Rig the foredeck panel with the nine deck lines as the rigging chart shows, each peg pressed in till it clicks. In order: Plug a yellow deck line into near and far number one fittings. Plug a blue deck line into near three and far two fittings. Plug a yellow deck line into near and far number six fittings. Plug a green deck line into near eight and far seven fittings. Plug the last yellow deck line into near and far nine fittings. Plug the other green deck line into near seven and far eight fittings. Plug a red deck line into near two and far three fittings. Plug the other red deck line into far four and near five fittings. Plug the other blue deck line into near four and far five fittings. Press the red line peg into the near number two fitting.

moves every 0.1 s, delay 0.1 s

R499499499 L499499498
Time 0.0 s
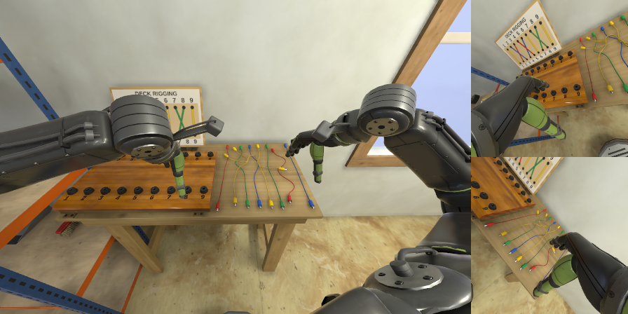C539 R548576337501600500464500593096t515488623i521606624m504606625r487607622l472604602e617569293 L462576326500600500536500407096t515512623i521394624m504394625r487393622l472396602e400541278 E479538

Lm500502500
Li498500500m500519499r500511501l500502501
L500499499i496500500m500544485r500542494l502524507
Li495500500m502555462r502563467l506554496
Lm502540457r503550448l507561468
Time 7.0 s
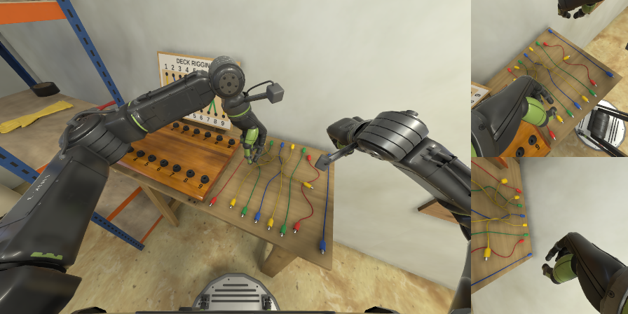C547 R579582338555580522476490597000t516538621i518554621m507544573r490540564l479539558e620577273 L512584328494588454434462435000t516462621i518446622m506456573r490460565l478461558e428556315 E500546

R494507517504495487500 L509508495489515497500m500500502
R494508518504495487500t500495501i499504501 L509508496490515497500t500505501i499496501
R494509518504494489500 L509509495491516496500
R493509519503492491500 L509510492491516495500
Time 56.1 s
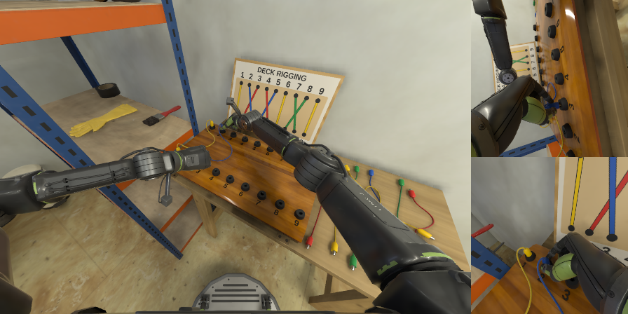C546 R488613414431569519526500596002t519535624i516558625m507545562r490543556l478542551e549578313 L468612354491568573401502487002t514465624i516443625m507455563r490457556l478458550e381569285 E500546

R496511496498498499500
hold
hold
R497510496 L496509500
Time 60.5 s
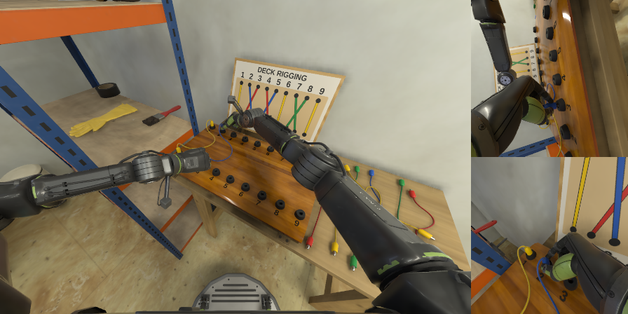C546 R488613413431571514522502597002t518535624i516560625m507545562r490544555l478542550e548577313 L468614353493567574401503489000t508462622i516441626m507454563r490457556l478458550e380570283 E500546

Rt505535482i507465481
Rt506536481i508464480l501500501
L493510502
L496504500497497503500
L499497499496496504500t509475489i506529486
L499496499497496503500t503491497i502511496
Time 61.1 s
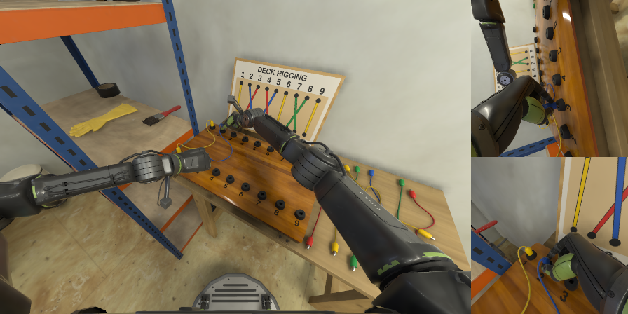C546 R488613413431571514522502598002t517535624i516559625m507545562r490544555l478542551e548577313 L468613353492568573401502488000t508461622i516442626m507454563r490457556l478458550e380570283 E500546

L499497500500496502500t499501500i500499500
L500497501501493501500t498502500i499497500
L502497503500490501500t498505500i499496500
L503496504500488500500t502509500i499494499m500502504r500502504l500502504
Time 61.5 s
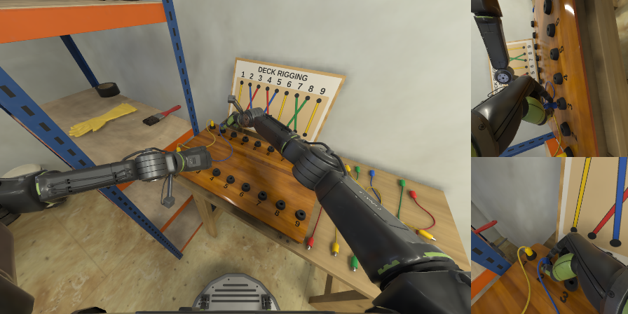C546 R489613413431571514522502598002t518535624i516559625m507545562r490544555l478542551e549577312 L468613352485569571402499481002t509464623i515439626m507454563r490457556l478458550e383570285 E500546

L504496505500488500500t505507501i500494499m500503505r500501503l500501503
L503497503t506504501i500497499m500501505r500502507l501502505
L502498501501498501500i500500501r500501504l501501502
Li500501501m499500502r500500504l500500502
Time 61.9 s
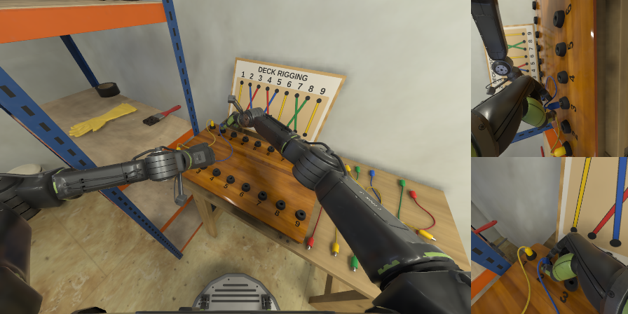C547 R489613413431571514522502598002t518535624i516558625m507545562r490544555l478542551e549576312 L468612354475569568406499466012t512472624i515433625m507457567r490458560l478460554e387572289 E500546

L501499498500500500500m499500502r500500502l500500502
Lt501500501m500500502r500500502
L501499499m500500502r500500502l500500502
L501500501m500500502r500500502l500500502
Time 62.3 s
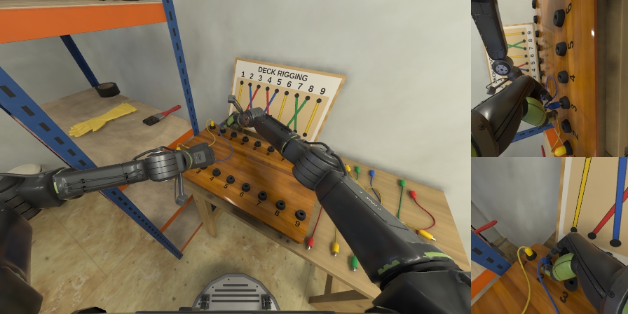C547 R489613413431571514522502598002t518535624i516559625m507545562r490544555l478542551e549577312 L468611354475569568406499466012t514472624i515433626m506457570r490459564l478460557e387573289 E500546

L500501502t500494500i500507500m500500504r500501501l501501502
L500500501r500501501
Lt500494500i500507500
Lt500500499i501507500
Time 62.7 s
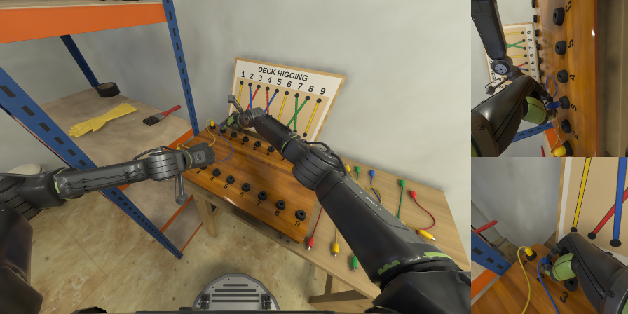C547 R489613413431571514522502598002t518535624i516559625m507545562r490544555l478542551e549577312 L468612355475569568406499466005t515468625i515439626m507457574r490460566l479461559e387573289 E500546

Lt501492497i502510497r500500499
L501499500t502477491i504523490m500500497r500500497l500499498
Lt505464483i507533481l500500497
Lt505461481i508535479m500500497r500500497l501500497
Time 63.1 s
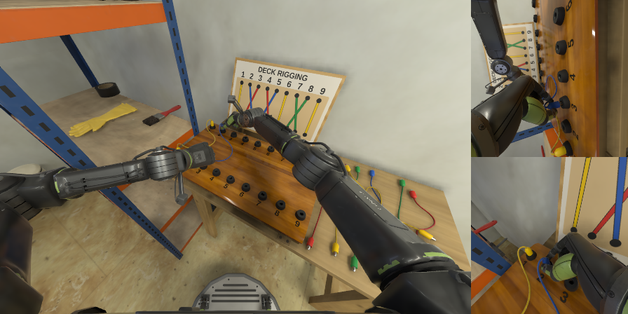C547 R489613413431571514522502598002t518535624i516559625m507545562r490544555l478542551e549577312 L468612355475569568406499466003t515467624i516442626m507457573r490460564l479461558e387573289 E500546

Rt507537480i508465480r500499500 Lm500500497r500500497l501499497
Lm500500497r500500497l501499498
Lm500500497r500500497l500500498
Lm500500497r500500497l500500498
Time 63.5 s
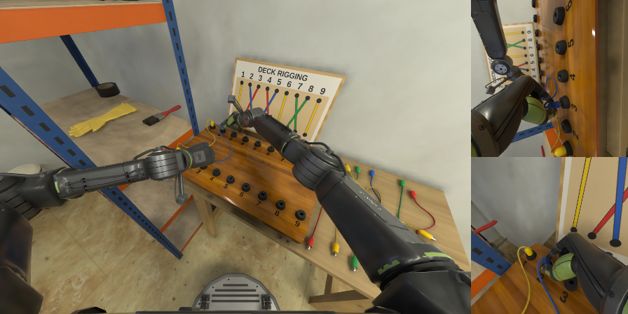C547 R489613413431571514522502598002t518535624i516559625m507545562r490543556l478542551e549577312 L468612355475569568406499466002t515466624i516443625m507457569r490460561l479460555e387573289 E500546

hold
Lt505462480m500500497r500499498l500499498
hold
Lm500500497r499499498
L501500496501500499500
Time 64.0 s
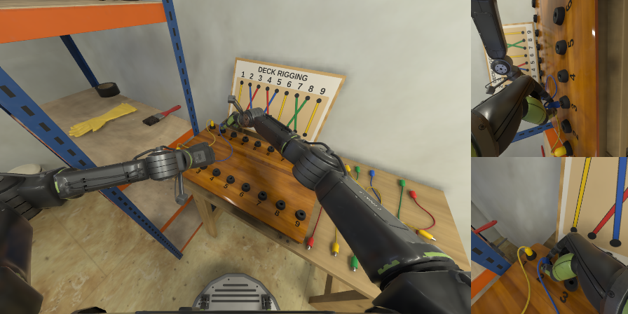C547 R489613413431571514522502598002t519535624i516559625m507545562r490543556l478542551e549577312 L468612355475569568406499466002t515466624i516442626m507456565r491459558l479459552e387573289 E500546

L501501494502500499500t506463481m500499498r499499499l500499499
L501501495501500499500e499499499
hold
Li508536479r500498499
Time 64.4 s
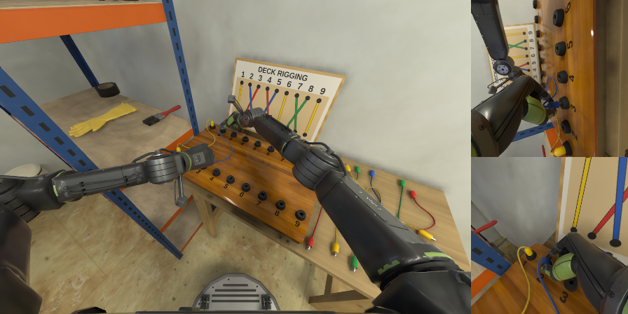C547 R489613413431571514522502598002t519535624i516559625m507545562r490543556l478542551e549577312 L468612354476568570406501466002t514465624i516442626m507455563r490458557l478459551e386573289 E500546

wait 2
L500501498
L500502498
L499503497
L499504497499501500500
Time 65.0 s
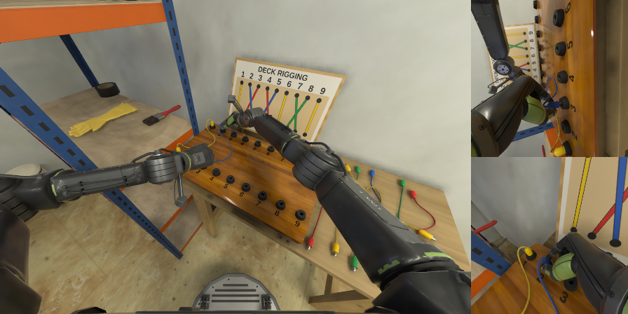C547 R489613413431571514522502598002t519535624i516559625m507545562r490543556l478542551e549576312 L468612354476568570406501466002t514465624i516442626m507455563r490457556l478458551e386573288 E500546

L498505498499504500500
L497506498499508500500
Rt505536481 L497506497499512501500
L496506497498514501500
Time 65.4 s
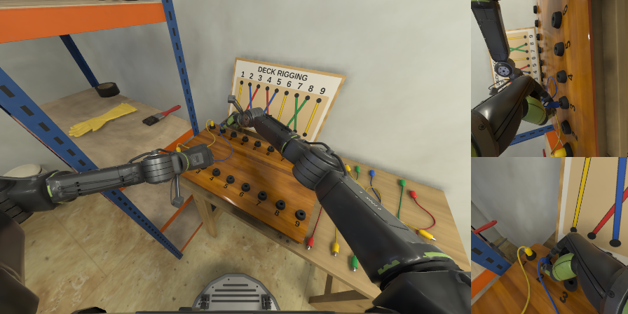C547 R489613413431571514522502598002t519535624i516559625m507545562r490543556l478542551e549577312 L468612354481567571404502472002t514465624i516441626m507455563r490457556l478458551e384572287 E500546

L495506497498515500500
L495506498498515500500
L495507498498515501500
L495507498499514501500
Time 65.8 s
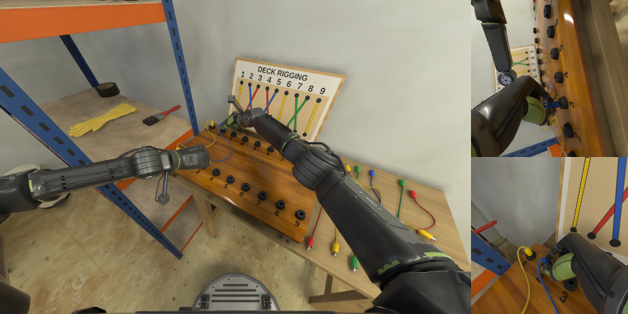C547 R489613413431571514522502598002t519535624i516559625m507545562r490543556l478542551e549576312 L468612354497567574400502494002t513465623i516441626m507455563r490457556l478458551e380566283 E500546

L495506499499508501500
hold
Lt508465482
hold
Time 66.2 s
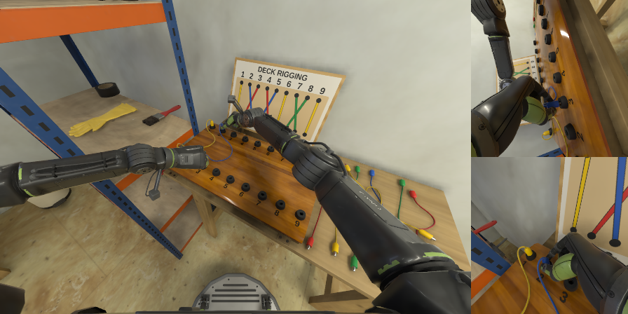C546 R489613413431571514522502598002t519535624i516559625m507545562r490543556l478542551e549576312 L467612354507567574400502507002t514464623i516441626m507455563r490457556l478458551e379561283 E500546

hold
L498507497498496501500
L498508497497491502500
L498509496497487502500
L498510497498485501500
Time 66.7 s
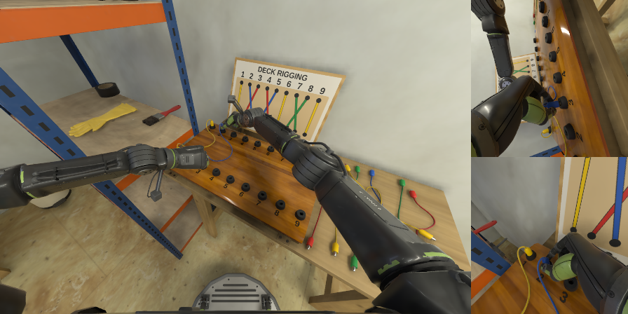C546 R489613413431571514522502598002t519535624i516559625m507545562r490543556l478542551e549576313 L467612354502568574400502502001t514464623i516441626m507455563r490457556l478458551e379563283 E500546

L498510498498484501500
L499511498498484502500t507465482i508538478
L499511498498484502500
L498511498498485501500
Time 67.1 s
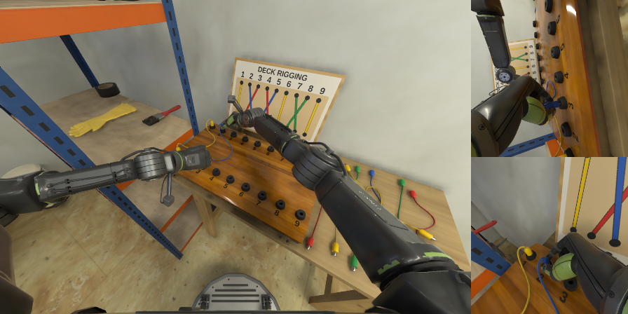C546 R489613413431571514522502597002t519535624i516559625m507545562r490543556l478542551e548576313 L467613354487568572402501481001t512464623i515440626m507455563r490457556l478458551e382570285 E500546

L497510498498490501500
hold
hold
L494508497498502502500
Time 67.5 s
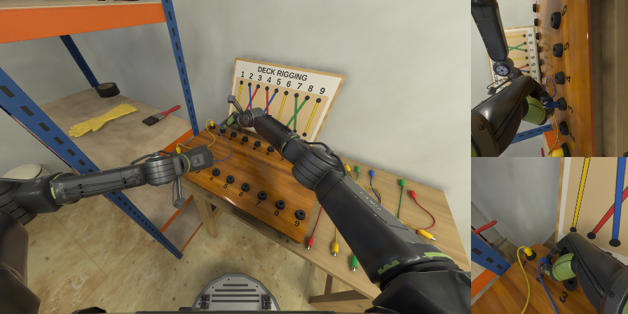C546 R488613413431571514522502598002t519535624i516559625m507545562r490543556l478542551e548576313 L468613354478568570405502468000t510463623i515440626m507455563r490457556l478458551e385574287 E500546

L493508496498506502500
L492509496497510502500
L491509497497513501500
L491510497497514501500t509469484
